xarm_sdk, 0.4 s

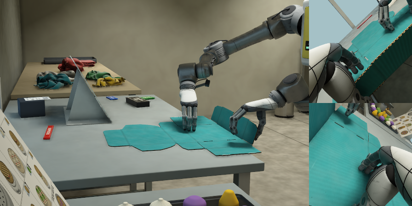R 637 -78 796, 2 3 -100, 32 95 3, 80, tips 11 3 134, 25 98 135, 6 100 135, -11 100 131. L 530 171 817, 28 -4 -96, -92 29 -28, 61, tips 13 -13 134, 25 -91 135, 6 -91 135, -11 -89 131. Base. Camera 1225 1448 1182, -27 -95 -18, -96 27 0
right.set_servo_cartesian([636.6, -77.6, 796.2, 178.0, 0.6, 161.4])
right.set_gripper_position(655)
right.move_thumb(10.8, 3.1, 133.7)
right.move_index(24.6, 98.5, 135.3)
right.move_middle(5.7, 100.0, 134.6)
right.move_ring(-11.2, 100.4, 131.2)
left.set_servo_cartesian([530.2, 171.1, 817.2, -163.6, 2.8, -106.5])
left.set_gripper_position(500)
left.move_thumb(12.5, -13.4, 133.7)
left.move_index(24.7, -90.6, 135.5)
left.move_middle(6.5, -90.6, 135.3)
left.move_ring(-11.1, -89.4, 131.2)
base.move(0.0, 0.0, 0.0)

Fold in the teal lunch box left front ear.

right.set_servo_cartesian([633.6, -79.7, 781.8, 178.4, 0.0, 161.9])
right.set_gripper_position(658)
right.move_thumb(10.9, 3.5, 134.2)
right.move_index(25.0, 99.2, 135.4)
right.move_middle(6.5, 99.4, 135.6)
right.move_ring(-11.3, 100.3, 131.3)
left.set_servo_cartesian([576.8, 157.3, 829.3, -157.5, -6.1, -114.3])
left.set_gripper_position(487)
left.move_thumb(12.8, -12.7, 134.1)
left.move_index(24.7, -88.8, 135.5)
left.move_middle(6.5, -88.4, 135.3)
left.move_ring(-11.6, -89.4, 131.2)
base.move(-0.1, 0.0, 0.0)
